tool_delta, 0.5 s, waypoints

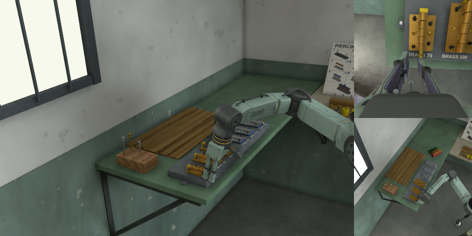R 77 716 1194, -24 96 15, 53 0 85, 20. Base. Camera 768, -2 38 92, 100 6 0

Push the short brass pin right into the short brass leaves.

R517499470495507482508 B500500500
